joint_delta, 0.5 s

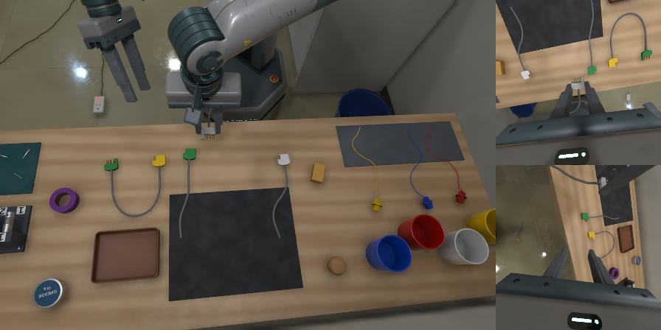R joints 93 2 -76 83 -99 74 -34, 641 223 918, 24 47 -85, 84 34 43, 50. L joints -38 136 32 91 127 -76 66, 605 415 929, -2 -2 -100, 68 -74 0, 31. Torso joints 505. Camera 820 653 1513, -33 -18 -93, -64 76 8

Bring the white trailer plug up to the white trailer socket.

R450465511553368420815500 L501498452498509535658469
